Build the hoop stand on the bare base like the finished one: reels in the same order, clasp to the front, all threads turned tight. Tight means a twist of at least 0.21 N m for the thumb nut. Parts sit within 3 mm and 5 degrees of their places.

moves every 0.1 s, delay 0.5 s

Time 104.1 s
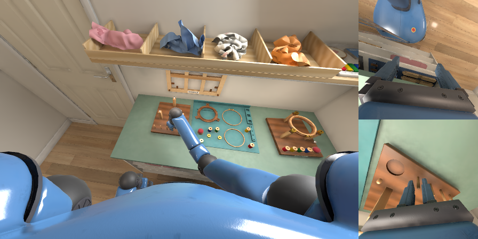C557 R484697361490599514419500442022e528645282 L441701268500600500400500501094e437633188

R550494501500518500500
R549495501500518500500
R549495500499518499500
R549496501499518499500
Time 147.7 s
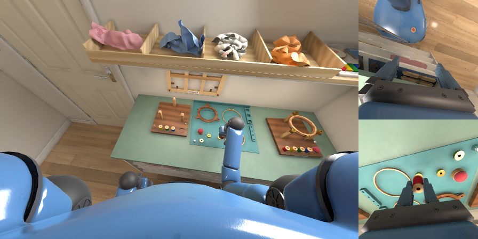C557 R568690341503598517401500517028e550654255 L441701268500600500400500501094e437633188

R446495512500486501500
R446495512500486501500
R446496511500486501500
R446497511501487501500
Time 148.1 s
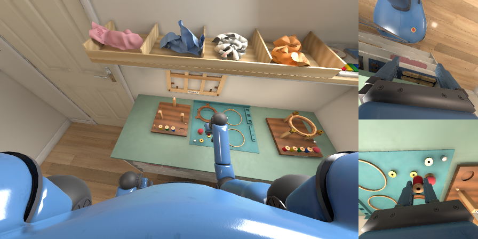C557 R544687346500599517400501497028e548654259 L441701268500600500400500501094e437633188

R446498511501487501500
R447498511500486500500
R447499511500486500500
R447500511500486501500
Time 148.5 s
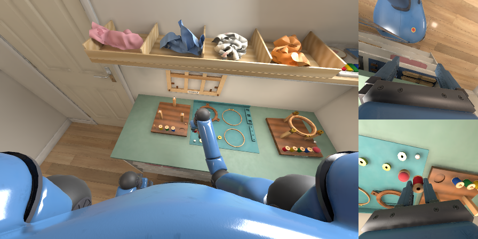C557 R521685351496599517403500476028e543652267 L441701268500600500400500501094e437633188

R447500511500486501500
R447500511500487501500
R447500511500487500500
R449501511500487500500
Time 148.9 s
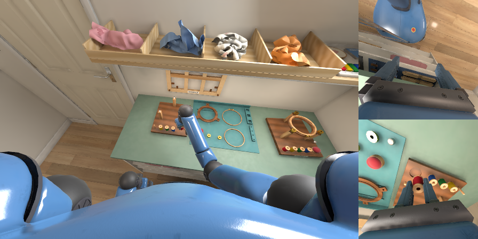C557 R497684356493598516410501456028e535649276 L441701268500600500400500501094e437633188

R451502510501487501500
R457502509501489501500
R465503507500491501500
R478503505500494501500
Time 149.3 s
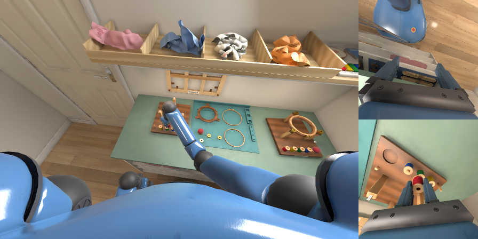C557 R473685361489599513421500438028e524642286 L441701268500600500400500501094e437633188

R490503503
R497502501500499500500
hold
hold
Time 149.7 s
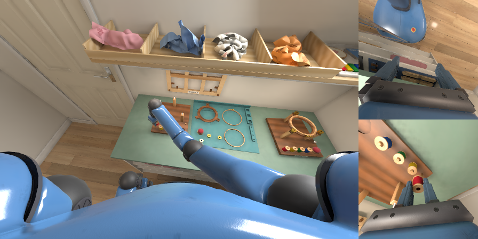C557 R453686365487598512434500425028e511631294 L441701268500600500400500501094e437633188

hold
hold
R500501500
R500503499
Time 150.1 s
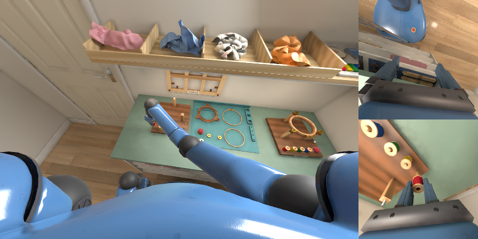C557 R448687367486598511437500422028e507626298 L441701268500600500400500501094e437633188

R500504499
R500505500
R500505500
R500505500
R500506500
R500505500
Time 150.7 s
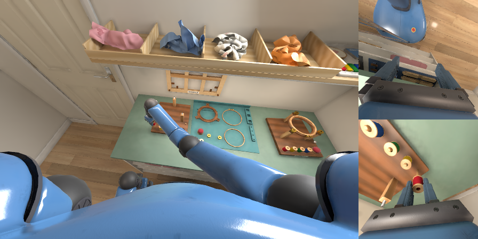C557 R448688366486598511437500422028e507626298 L441701268500600500400500501094e437633188

R500505500
R501505500
R501505500
R500505500
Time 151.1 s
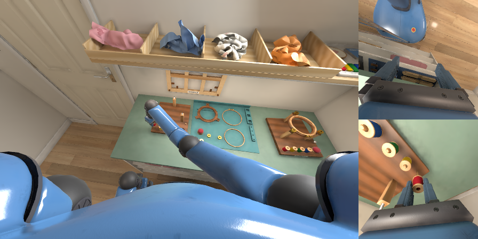C557 R448690366486598511437500422028e506626298 L441701268500600500400500501094e437633188

R500505500
R500505499
R500505499
R500505500
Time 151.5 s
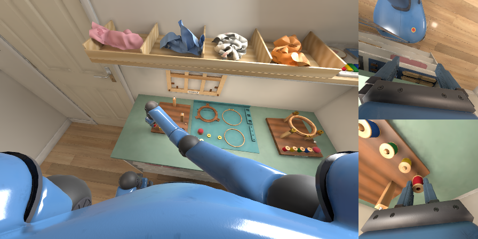C557 R449692366486598511437500422028e506626298 L441701268500600500400500501094e437633188

R500505500
R500505500
R500505500
R500505500
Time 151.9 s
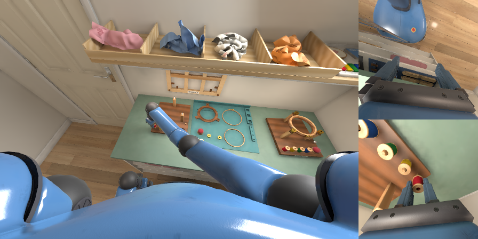C557 R449695366486598511437500422028e506625298 L441701268500600500400500501094e437633188

R500505500
R500505500
R500505500
R500505500
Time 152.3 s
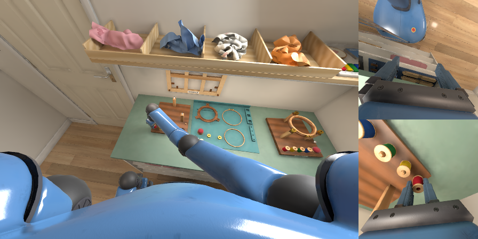C557 R449697366486598511437500422028e506625299 L441701268500600500400500501094e437633188

R500504500
hold
hold
R501502500500500500510
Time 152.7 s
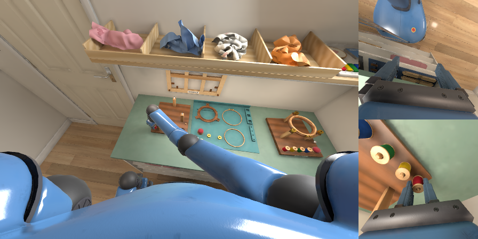C557 R449700366486598511437500422028e505624299 L441701268500600500400500501094e437633188

R501502500500500500509
hold
R500500500
hold
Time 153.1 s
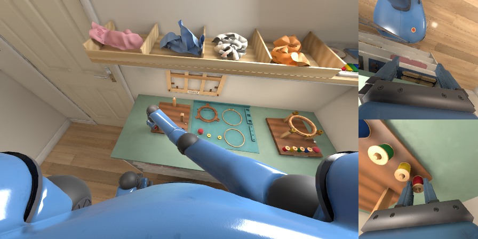C557 R448701367486598511437500422028e505623300 L441701268500600500400500501094e437633189

hold
hold
hold
hold
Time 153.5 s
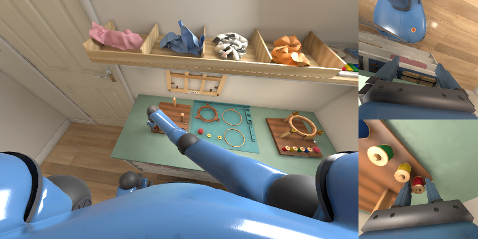C557 R449702366486598511437500422037e505623300 L441701268500600500400500501094e437633188

R500490500
R501480499
R509475497500502500500
R519476493500504500500
R532484488501506501500
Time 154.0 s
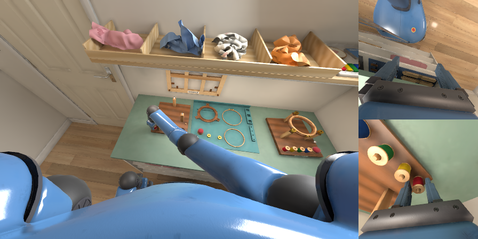C557 R449701366486598511437500422037e505624300 L441701268500600500400500501094e437633188

R544492485501509501500
R549499483501510501500
R549502483501510501500
R549505483501510501500
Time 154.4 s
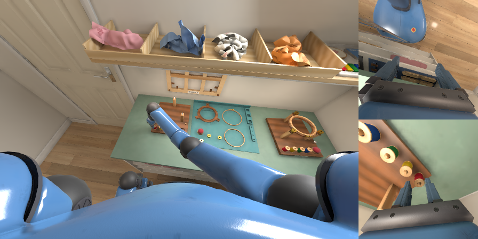C557 R451693365486598512435500424037e508627297 L441701268500600500400500501094e437633188

R549506484501510501500
R549506483501509500500
R548505483501509500500
R548505483501510500500
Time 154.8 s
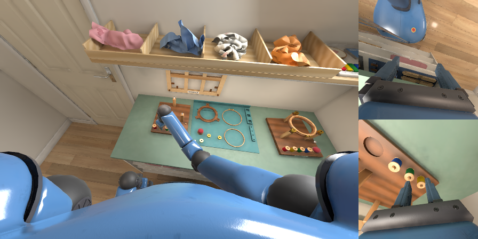C557 R470690359486598515426500433037e520641286 L441701268500600500400500501094e437633188

R547506484501510501500
R546507484501509501500
R544507485501508500500
R537506487501507500500
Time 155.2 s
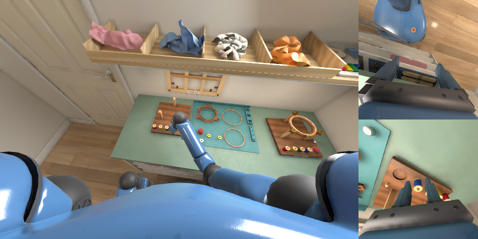C557 R491692351487597519417500444037e534650272 L441701268500600500400500501094e437633188

R529506490501506500500
R519506494500504499500
R509504497500502499500
R503502499
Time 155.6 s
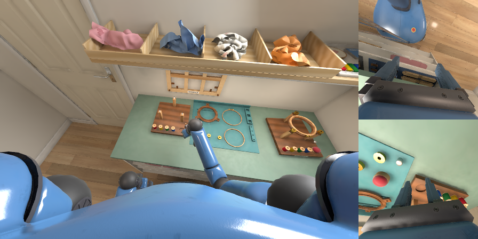C557 R512695343489597522410500456037e543654258 L441701268500600500400500501094e437633188

R501501500
hold
hold
hold
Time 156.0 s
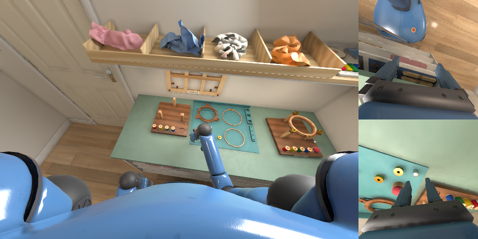C557 R523697340491597524407500463037e547655249 L441701268500600500400500501094e437633189

R500508502500500500496
R501517503
R501521502
R501520501
R500516500
R500512499
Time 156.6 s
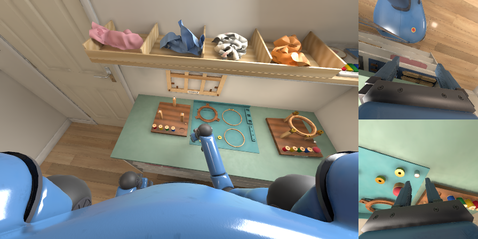C557 R523698339491597524407500464037e547655249 L441701268500600500400500501094e437633188

hold
R500501500
hold
hold
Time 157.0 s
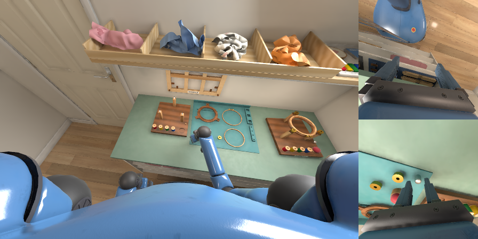C557 R524706340491597524407500464033e547655248 L441701268500600500400500501094e437633188

R500500500500500500477
hold
hold
hold
hold
